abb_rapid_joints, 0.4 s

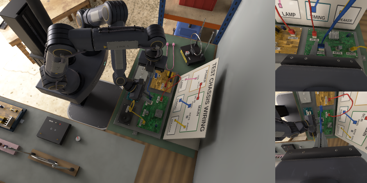R joints -33 37 -13 65 -14 88 114, 519 -80 313, 0 -7 -100, 100 -1 0, 2. L joints -37 64 4 101 68 -48 134, 523 -87 63, 75 0 -66, 0 -100 0, 22. Torso joints 516. Base. Camera 615 -510 1029, -16 41 -90, 95 31 -3
T_ROB_R: MoveAbsJ [-33.3,37.3,-13.4,65.2,-14.0,87.7,114.1], vmax, fine, tool0;
T_ROB_R: g_MoveTo 1.6;
T_ROB_L: MoveAbsJ [-37.4,63.8,4.0,101.0,67.9,-47.8,134.4], vmax, fine, tool0;
T_ROB_L: g_MoveTo 21.8;
Set_torso [515.7];
Set_base [0.0,0.0,0.0];

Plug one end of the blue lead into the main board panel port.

T_ROB_R: MoveAbsJ [-31.0,37.1,-13.9,64.8,-14.2,87.1,111.4], vmax, fine, tool0;
T_ROB_R: g_MoveTo 0.2;
T_ROB_L: MoveAbsJ [-37.4,65.1,4.1,99.6,67.7,-47.7,134.4], vmax, fine, tool0;
T_ROB_L: g_MoveTo 0.0;
Set_base [0.2,-0.1,0.0];
